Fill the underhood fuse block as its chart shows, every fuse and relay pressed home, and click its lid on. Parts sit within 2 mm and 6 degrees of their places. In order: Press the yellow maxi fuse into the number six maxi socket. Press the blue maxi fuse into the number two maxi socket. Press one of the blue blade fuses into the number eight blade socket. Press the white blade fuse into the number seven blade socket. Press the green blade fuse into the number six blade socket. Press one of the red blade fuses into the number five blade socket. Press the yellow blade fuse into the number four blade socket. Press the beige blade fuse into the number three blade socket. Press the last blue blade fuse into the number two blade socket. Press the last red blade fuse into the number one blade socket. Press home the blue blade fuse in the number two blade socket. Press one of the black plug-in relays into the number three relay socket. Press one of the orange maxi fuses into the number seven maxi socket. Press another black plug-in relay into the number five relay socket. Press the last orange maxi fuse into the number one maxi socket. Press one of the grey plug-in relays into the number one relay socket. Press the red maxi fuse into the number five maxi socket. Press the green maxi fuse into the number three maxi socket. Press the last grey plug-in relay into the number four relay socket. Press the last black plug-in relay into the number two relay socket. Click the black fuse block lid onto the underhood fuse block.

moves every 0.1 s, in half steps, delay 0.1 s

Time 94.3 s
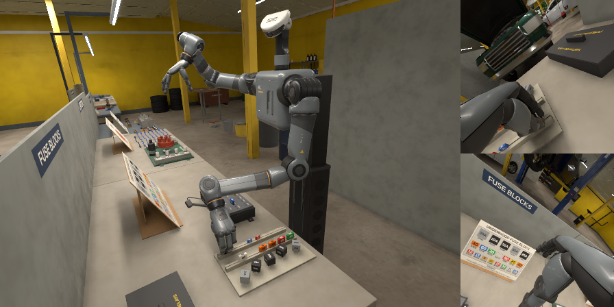C520 R435519539501600501404501471096t517487622i529606623m506607625r482607621e471512623 L485645415504600491454510588000t517460623i524444624m506445624r487460566e557595467

L502470500t509455470i498525487m500523486r500500497
L502454502500508500500m500523485r500500497
L503440508500518500500r500500497
L507430527500532500500
L512428553500546498500r500499497e562502495
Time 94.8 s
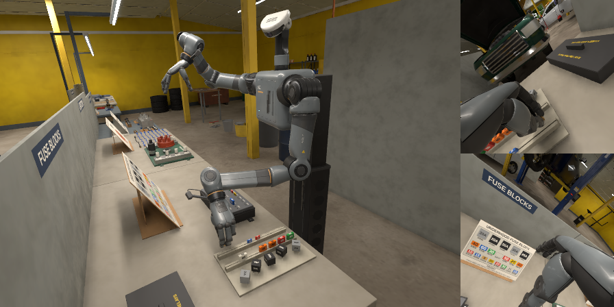C520 R435519539501600501404501471096t517487622i529606623m506607625r482607621e471512623 L485636415504600491460510591000t516459623i524444624m506445624r487460561e560595467

L517450579498552498500e576498499
L521476596500554500500e584496509
L522494604500554500500t510456470r500499498e584492509
L522498606500554500500e581488503
L522502606502554500500e574482498
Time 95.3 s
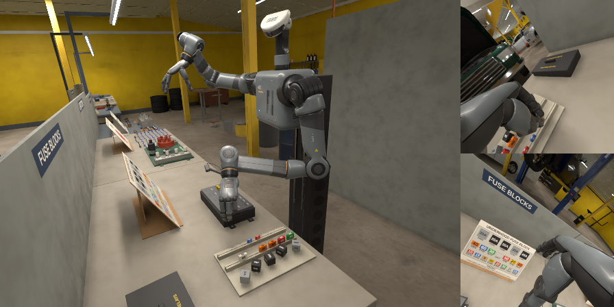C520 R435519539501600501404501471096t517487622i529606623m506607625r482607621e471512623 L489625434500599490500510599000t516459623i524444624m506445624r487459558e580594467

L522502606502554500500e567478490
L522502606500556500500e558476483
L522502606500556500500e550478478
L522504606502554500500e539478475
L522504604502554500500
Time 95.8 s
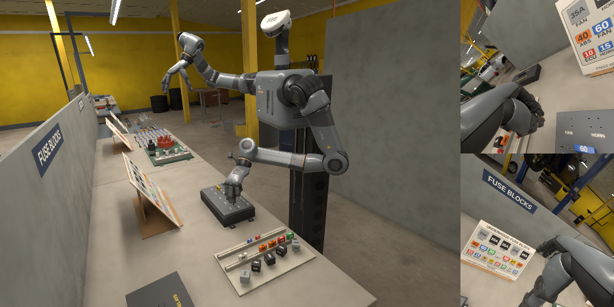C520 R435519539501600501404501471096t517487622i529606623m506607625r482607621e471512623 L495624462495599491549511587000t516459623i524444624m506445624r487458557e597589464

L519510598500552500500
L518518590502548500500
L514528567502540500500
L509536541502530500500
L502536518502516500500e496494478
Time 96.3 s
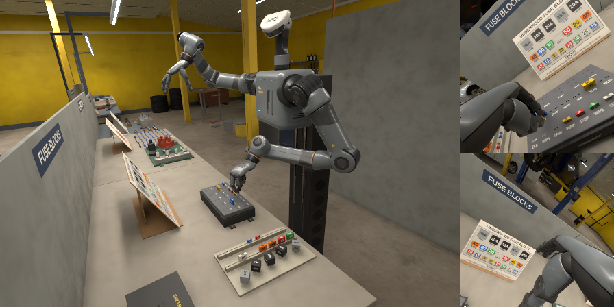C520 R435519539501600501404501471096t517487622i529606623m506607625r482607621e471512623 L500628490492599494584510553000t516459623i524444624m506445624r487458557e602585459

L498532504500506500500
L498518500
L500506500
L500500500502500500500
Lt510456471i498526486r500499500
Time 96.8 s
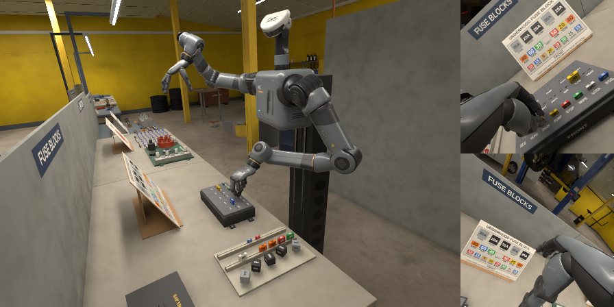C520 R435519539501600501404501471096t517487622i529606623m506607625r482607621e471512623 L501634492491599495588510546000t516459623i524444624m506445624r487458557e602584456

hold
hold
L500502500
hold
L500506500
L500510500
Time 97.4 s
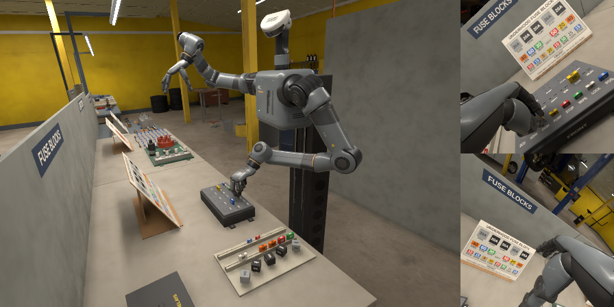C520 R435519539501600501404501471096t517487622i529606623m506607625r482607621e471512623 L501634492491600496588510546000t516459623i524444624m506445624r486457556e602584456

L500510500
L502514500
L500516500
L502518500
L502524500
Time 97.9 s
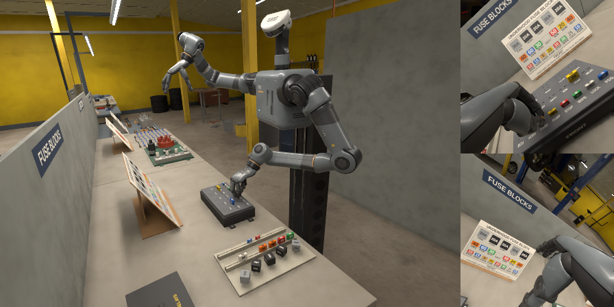C520 R436519539501600501404501471096t517487622i529606623m506607625r482607621e471512623 L500635492491599496588510546000t516459623i524444624m506445624r486457556e601584456

L502526498
L502526498
L502526500t509455470i498525487m500523486
L500530500
L498500498500500498500
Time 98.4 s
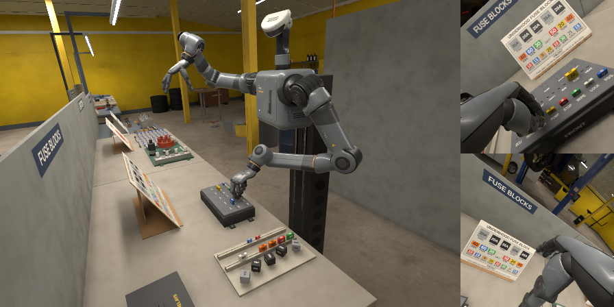C520 R436519539500600501404501471096t517487622i529606623m506607625r482607621e471512623 L500637492490599496588511546000t516459623i524445624m506445624r486457556e601584456

L500500498
hold
hold
hold
hold
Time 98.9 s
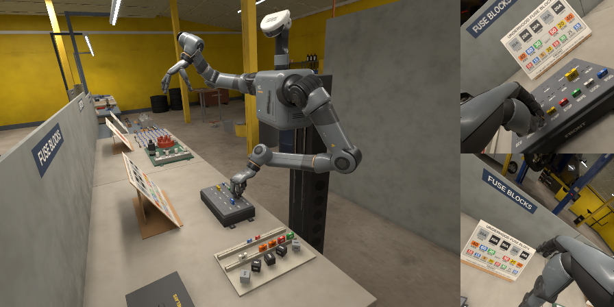C520 R435519539501600501404501471096t517487622i529606623m506607625r482607621e471512623 L500637492491599496588510546000t515459623i524444624m506444625r486457556e602584456

Lt506466482i499518492m500517490
L502500500t502489496i500505498m500505497
Lt500501500i500499500m500499500
L500498500t500501500i500499500m500499500
L500492500t500502500i500499500m500499500
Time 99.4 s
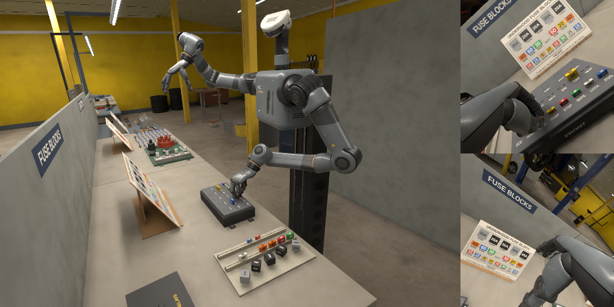C520 R435519539501600501404501471096t517487622i529606623m506607625r482607621e471512623 L501637492491599496588510546001t516460623i524443625m506443625r486457556e602584456

L500484498i500498500m500498500
L502474496500498500500t500506500i501495500m500495500r500501502
L503470490500496500500t501506500i500496500m500496500r500502506
L503470471500482500500i500498500r500503507
L504472451500466500500r500502506
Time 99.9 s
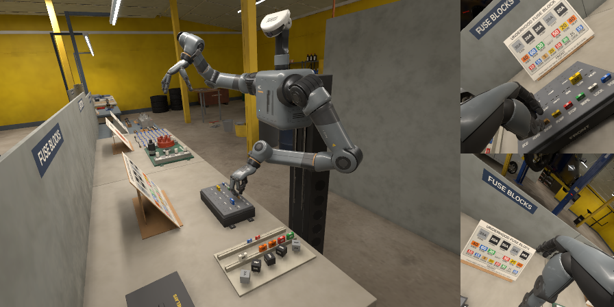C520 R435519539501600501404501471096t517487622i529606623m506607625r482607621e471512623 L501632491491599495587510547010t516466623i525439625m506438625r487458559e603584456

L509480435500454500500r500501504e509504525
L509490424500450498500r500500503e505504526
L509496420500448498500e502506532
L509498418500446500500e496510533
L509500418498446500500
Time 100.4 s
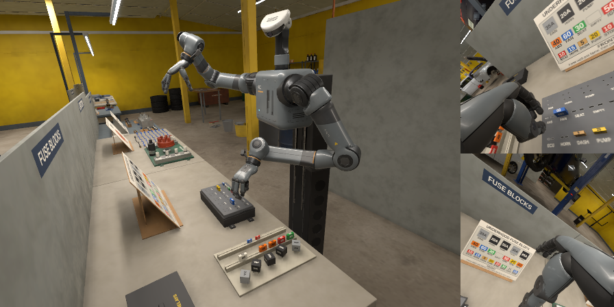C520 R435519539501600501404501471096t517487622i529606623m506607625r482607621e472512623 L503627474494600493562509578013t517468623i525438625m506438625r487460566e605584463

L509500420498448500500
L509500418498448500500
L509500418500446500500
L509500418500446500500e460520521
L507502419500448498500
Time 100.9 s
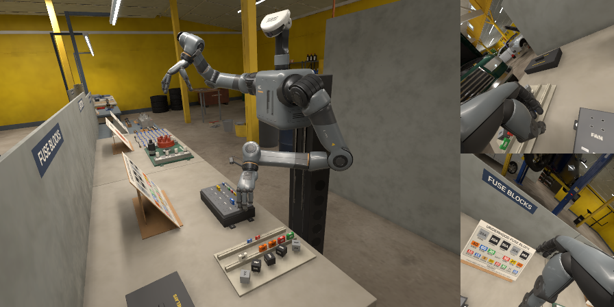C520 R435519539501600501404501471096t517487622i529606623m506607625r482607621e471512623 L505627454497600491522510597013t517468623i525438625m506438625r487460566e600588472

L507508417498448498500
L509516422498448500500
L507530435500450500500
L505544453500454500500
L501546474498466500500
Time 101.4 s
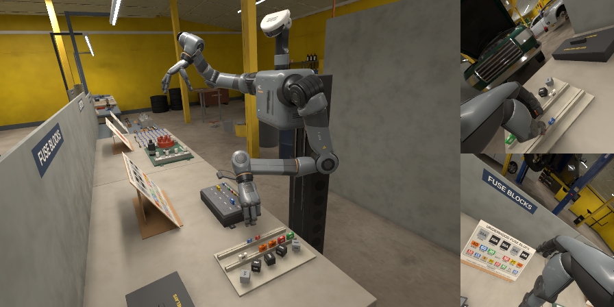C520 R435519539501600501404501471096t517487622i529606623m506607625r482607621e471512623 L508631431503600491470509595013t517468623i525438625m506438625r487460566e587594476

L501540492498480498500e478504501
L500524498
L500508500500498500500
hold
hold
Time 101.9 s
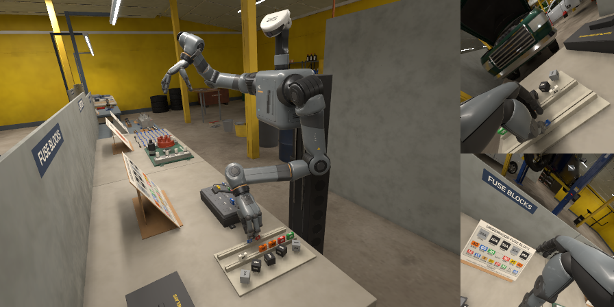C520 R435519539501600501404501471096t517487622i529606623m506607625r482607621e472512623 L509639427505599491454510588013t517468623i525438625m506438625r487460566e581595477

L500512500t500502501i500498500m500499500
L500524498
L500526498t500501500
L500520498
hold
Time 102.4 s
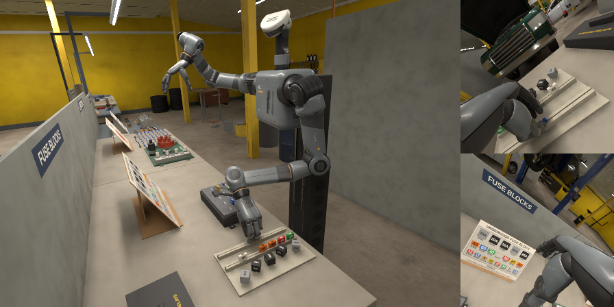C520 R435519539501600501404501471096t517487622i529606623m506607625r482607621e472512623 L508643427505599491454510588016t516470624i525437625m506437625r487460566e581595477

hold
L500500500
hold
Lt500498500i500503500m500504500
L500504500t500495500i499506500m500506500
L502506500
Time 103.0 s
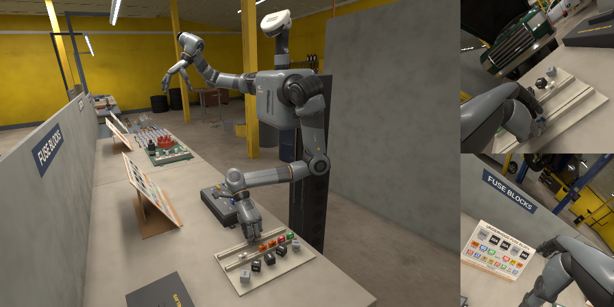C520 R435519539501600501404501471096t517487622i529606623m506607625r482607621e472512623 L509645427505599491454510588015t517469623i525437625m506438625r487460566e581595477

Lt500496500i499506499m500506499
Lt500496500i499506499m500506499
Lt500496500i500505500m500505500
Lt501500500i500501500m500501500
Lt502482493i499507497m500508496r500500499
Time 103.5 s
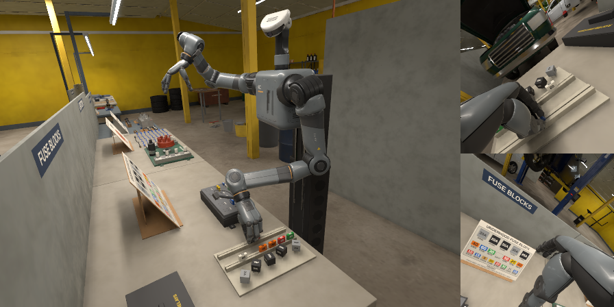C520 R435519539501600501404501471096t517487622i529606623m506607625r482607621e472512623 L509645427505599491454510588002t516464624i524445625m506446625r487460566e581595477

Lt505465481i499516491m500516489r500500497
Lt508454470i498523487m500522484
L500498500t508457471m500522485r500500497
L500486500t508457472i498524487m500523485r500500497
L500472500
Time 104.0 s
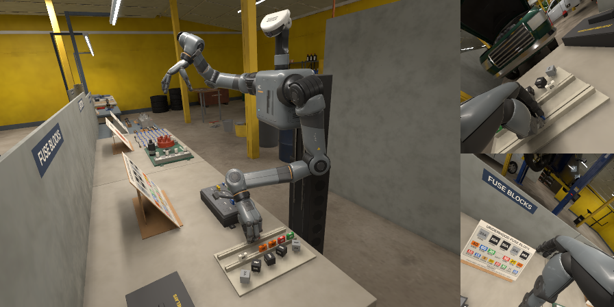C520 R435519539501600501404501471096t517487622i529606623m506607625r482607621e472512623 L509645427505599491454510588000t517460622i524445624m506446624r487460563e581595477

L500456500500508500500t508458473r500500497
L500444504500520500500
L500436518500534500500r500499497e542490483
L500436534500546500500e554486480
L500450552500552500500e560482483
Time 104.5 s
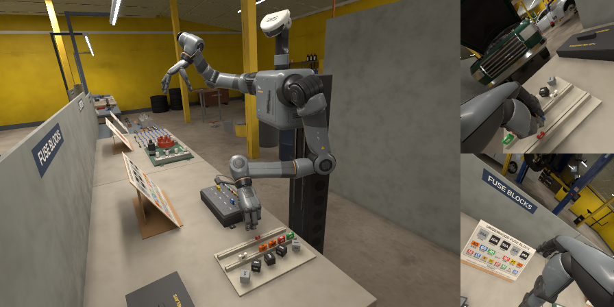C520 R435519539501600501404501471096t517487622i529606623m506607625r482607621e472512623 L508631430503600491471510595000t517460622i524445624m506446624r487459559e586594475

L498466567500552500500r500499499e559478485
L495484575500552500500
L495496579500552500500
L495500579500552500500r500499499
L497502579500552500500
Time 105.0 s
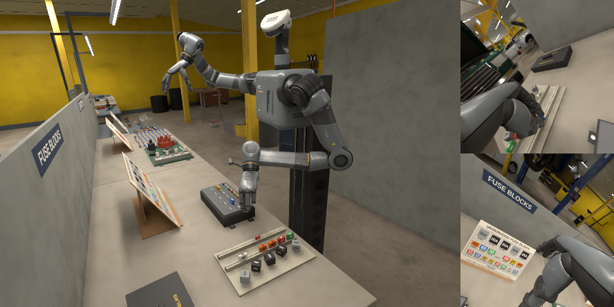C520 R435519539501600501404501471096t517487622i529606623m506607625r482607621e472512623 L507625449498599490519510598000t517460622i524445624m506446624r487458557e601588471

L497502579500552500500e532476466
L495502581502552500500e524478461
L495502579502552500500e518482462
L495502577502552502500
L495510577500552500500
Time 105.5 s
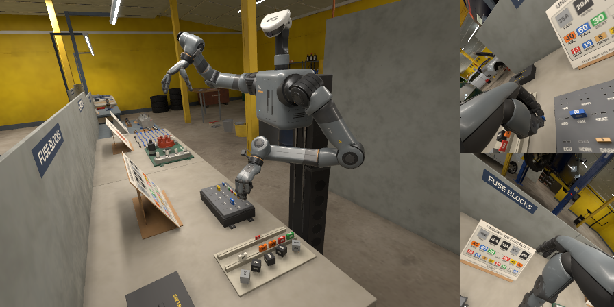C520 R435519539501600501404501471096t517487622i529606623m506607625r482607621e472512624 L506625468494599492559510580000t517460622i524445624m506446624r486457557e608582463

L494516573500550500500
L496526553502544500500
L496536533502534502500
L498536514502518502500
L498530502502506500500e492498487
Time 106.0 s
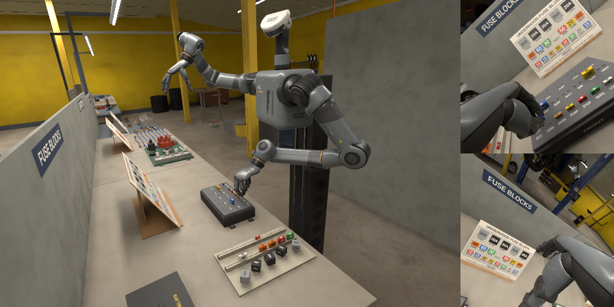C520 R435519539501600501404501471096t517487622i529606623m506607625r482607621e471512623 L505631485491599495588510547000t517460622i524445624m506446624r486457557e608579455

hold
L500506500
hold
L500500500
hold
L498500498
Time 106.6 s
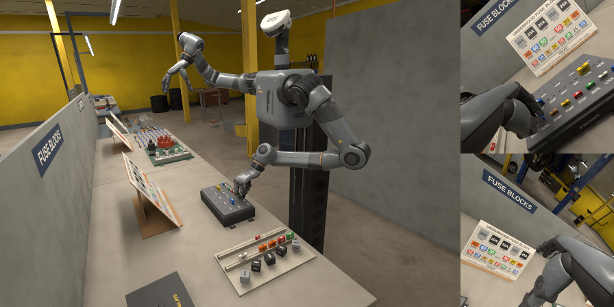C520 R435519539501600501404501471096t517487622i529606623m506607625r482607621e472512623 L505634485491600496588510546000t517460622i524445624m506446624r486457557e608579453

L496502498
L498506500
L500510500
L500512500
L500512500
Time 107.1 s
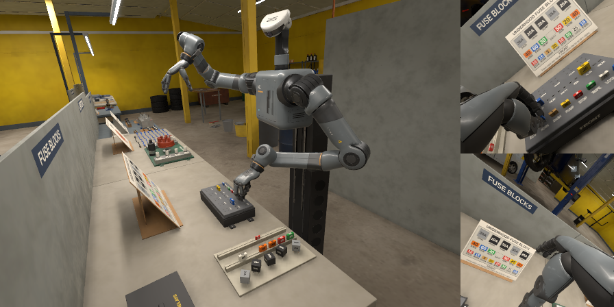C520 R435519539501600501404501471096t517487622i529606623m506607625r482607621e472512623 L504635485491600496588510546000t516460622i524445624m506446624r486457557e607579453

L502514500
L502518500
L500522500
L500526500t508457472
L502530500
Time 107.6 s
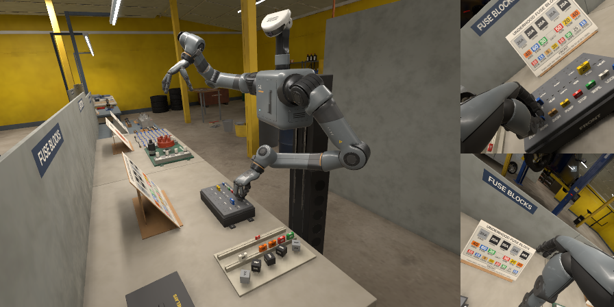C520 R436519539500600501404501471096t517487622i529606623m506607625r482607621e472512623 L504636485490599495588511546000t516460622i524446624m506446624r486457557e607580453

L500500500500500498500
hold
hold
hold
hold
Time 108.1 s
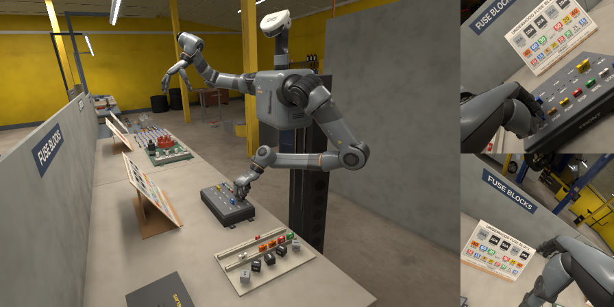C520 R435519539501600501404501471096t517487622i529606623m506607625r482607621e471512623 L504637485491600495588510546000t516460622i524445624m506446624r486457557e607580454

hold
L500498502500502500500
L500502502
L500504502
L500506502
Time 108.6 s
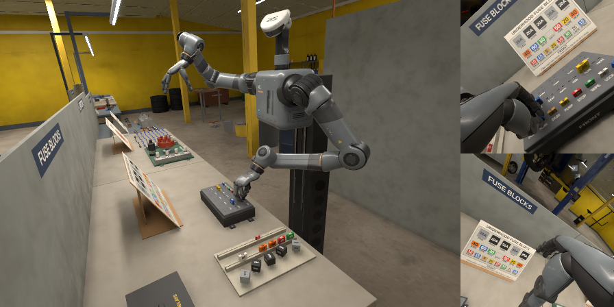C520 R435519539501600501404501471096t517487622i529606623m506607625r482607621e471512623 L504637485491599495588510546000t516460622i524445624m506446624r486457557e607580453

hold
L500506500
hold
hold
Lt504476489i499512495m500513493
L500504500t500501500i500501500m500501500
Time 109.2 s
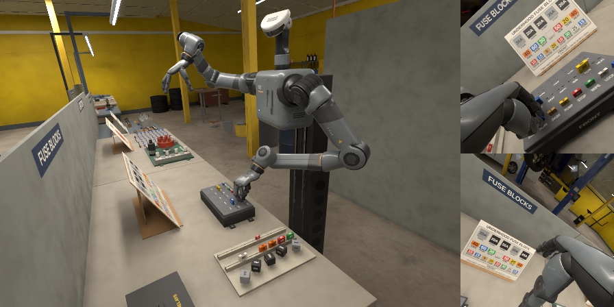C520 R435519539501600501404501471096t517487622i529606623m506607625r482607621e472512623 L504637485491599495588510546000t516460622i524445624m506446624r486457557e607580453

Li500499500m500499500
L502502502t500501500i500498500m500498500
L502496502t500501500i500498500m500498500
L502486500t500502500i500498500m500498500
L502476496t500505500i500495500m500495499r500501504
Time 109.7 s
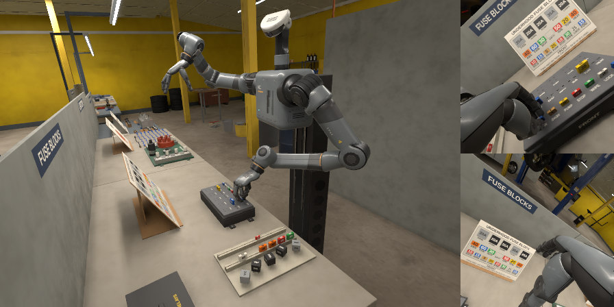C520 R435519539501600501404501471096t517487622i529606623m506607625r482607621e472512623 L504636485491599495588510546003t516463623i524443624m506443625r486457557e607580453

L503472490500496500500t501504500i500496500r500501505
L505470475500480500500t501503501m500497500r500501505
L509472459500464500500r500501505e511502525
L514480446500454500500r500501505e512504531
L515488438500450500500r500501504e508506537
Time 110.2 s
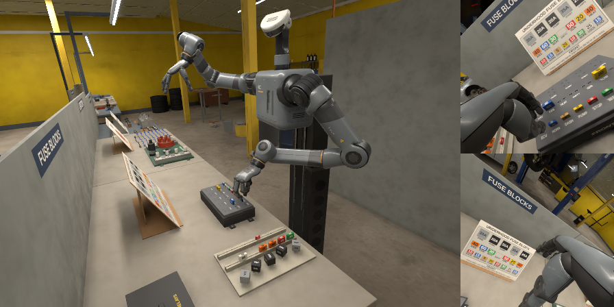C520 R435519539501600501404501471096t517487622i529606623m506607625r482607621e472512623 L505629480492599494581510557012t516468623i525439624m506438624r487459562e610579456

L515494434500448500500e505510540
L515498434500448500500e497514541
L515502434500448498500e490516539
L514502432498448498500e484518538
L514500432498448500500e478520537
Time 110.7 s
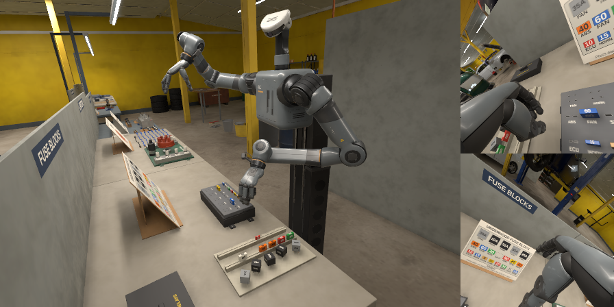C520 R435519539501600501404501471096t517487622i529606623m506607625r482607621e472512623 L509627462495600492546509588012t517468624i525439624m506439625r487460566e611581466

L515500434500448500500e474522535
L513500434500448500500e465524532
L513504434500448498500e459524529
L513510434500448498500
L513516436498448500500
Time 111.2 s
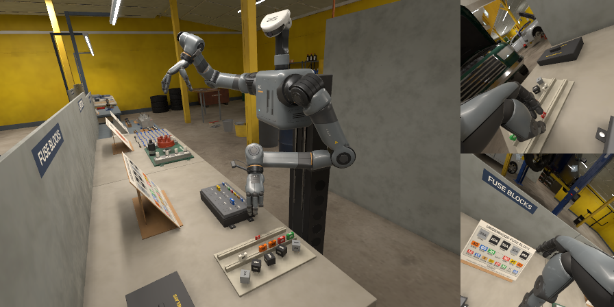C520 R435519539501600501404501471096t517487622i529606623m506607625r482607621e472512624 L514628444500600491499509600012t517468624i525439624m506439625r487460566e603587475

L510528447498450500500
L508540461500454498500
L503544477500466498500
L501540492500478500500
L502524498498488500500
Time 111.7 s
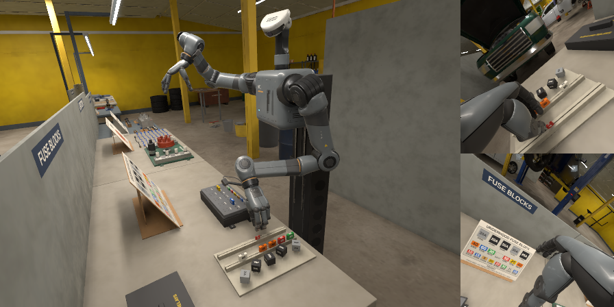C520 R435519539501600501404501471096t517487622i529606623m506607625r482607621e472512624 L516635432504600491460510591012t517468624i525439624m506439625r487460566e590592480

hold
L500500500
hold
L498502500t500502500i500498500m500498500
L500512500
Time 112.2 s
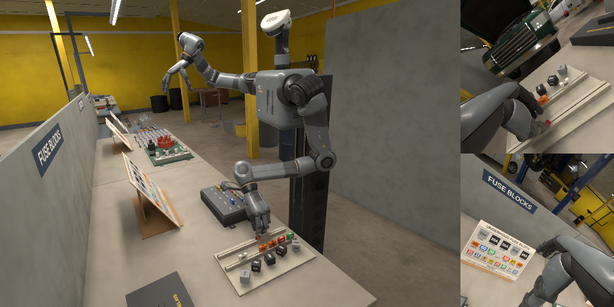C520 R435519539501600501404501471096t517487622i529606623m506607625r482607621e472512624 L516639432505599491453510588012t517468624i525438624m506439625r487460566e589593481

L500524498500502500500e503500492
L502526498
L500520498
hold
L500502500
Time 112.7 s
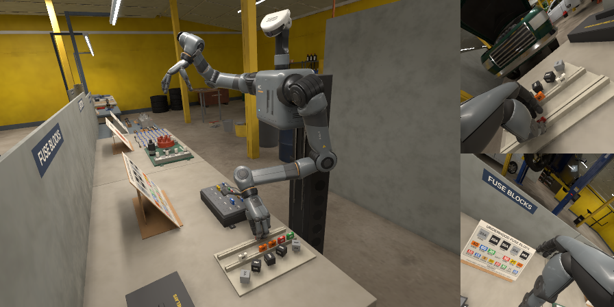C520 R435519539501600501404501471096t517487622i529606623m506607625r482607621e472512624 L516644431505599491454510588016t516470624i525437624m506437625r487460566e589593480

hold
hold
L500502498t500496500i500502500m500503500
L502506498t500494500i500504500m500505500
Lm500505500
Lt500495500i500504500m500505500
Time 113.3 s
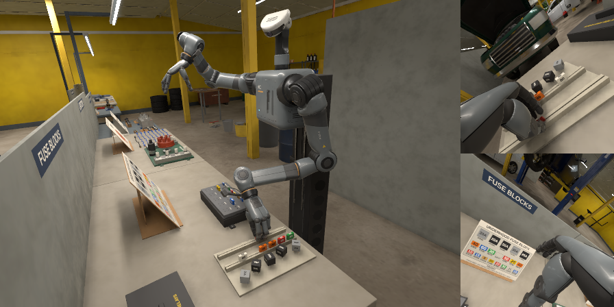C520 R435519539501600501404501471096t517487622i529606623m506607625r482607621e472512624 L516645431505599491454510588012t516467624i525438624m506439625r487460566e589593480

Lt500495500i500504500m500505500
Lt500495500i500504500m500505500
Lt501500500i500505500m500501500
hold
Lt502479492i499508497m500510495r500500499
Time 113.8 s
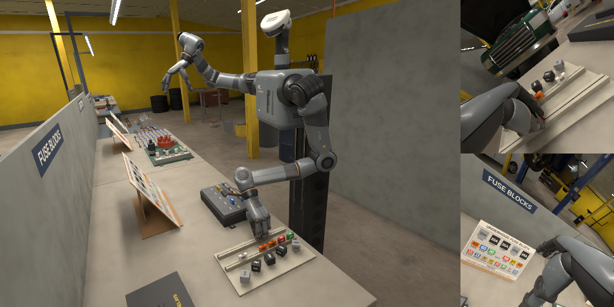C520 R435519539501600501404501471096t517487622i529606623m506607625r482607621e472512624 L516645431505599491454510588003t517463624i524444625m506444625r487460566e589593480

L500498500t505461480i499516492m500518490r500500497
L500486500t509451467i498523487m500524484
L500472500t509453468r500500497
L500458500500508500500t509454469r500500497
L500448504500520500500i498524487
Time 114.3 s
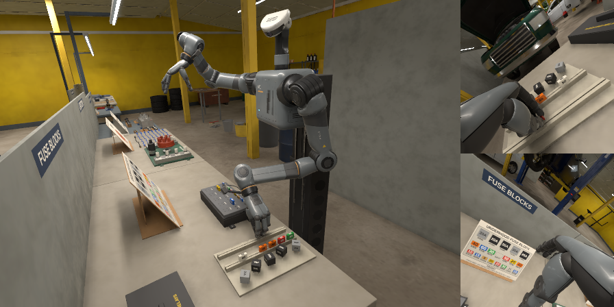C520 R435519539501600501404501471096t517487622i529606623m506607625r482607621e472512624 L516641431505599491455510589000t516459623i524445624m506445625r487460563e589593480

L499442512500534500500m500525484r500500497e542486479
L499442524500546500500e553480474
L494452539500552500500r500499497e556476476
L494464551500552500500e554474478
L491478559500550500500e550472476
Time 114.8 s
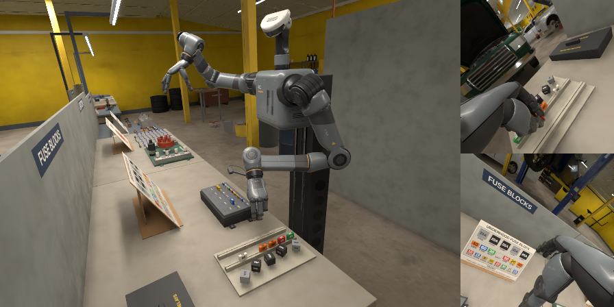C520 R435519539501600501404501471096t517487622i529606623m506607625r482607621e472512623 L516628436502599490486510598000t515459623i524445624m506445625r487459559e600589476

L489490564500550500500t510455470r500499498e543470473
L489496564500552500500e539470469
L491500565502552500500e535472468
L491502565502550500500e528474465
L489502566500550502500e522476461
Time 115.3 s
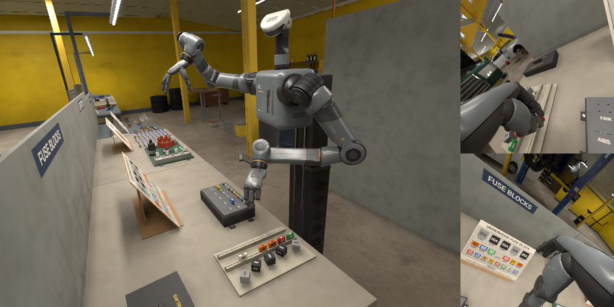C520 R435519539501600501404501471096t517487622i529606623m506607625r482607621e472512624 L513625455497600491538510592000t516459623i524445624m506445625r487458556e611581468

L489502564500552502500
L489504564502552500500
L489508564502552500500
L489516560500550500500
L491526545500544500500e493486455
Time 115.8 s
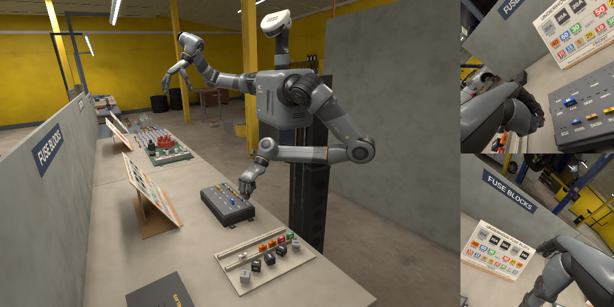C520 R435519539501600501404501471096t517487622i529606623m506607625r482607621e472512624 L509626473493599493576510564000t516459623i524445624m506445625r487458556e615576458

L493534529502536502500e491486455
L497536512502522502500
L498530502
L500516498
hold
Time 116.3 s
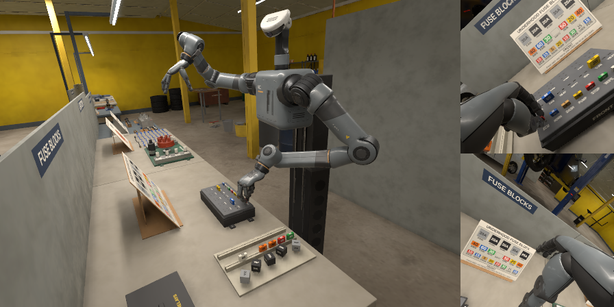C520 R435519539501600501404501471096t517487622i529606623m506607625r482607621e472512623 L508634478491599495588510546000t516459623i524445624m506445625r487458556e613574450

hold
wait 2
L498502500
L496502500
L496506500
L498508500
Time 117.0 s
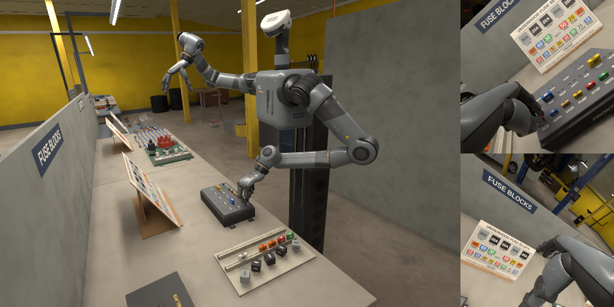C520 R435519539501600501404501471096t517487622i529606623m506607625r482607621e472512623 L508634478491599496588510546000t516459623i524445624m506445625r487458556e613574450

L500510500
L500512500
L500514500
L500514500t511461474i498527485m500519487r500499500
L502516500500500498500
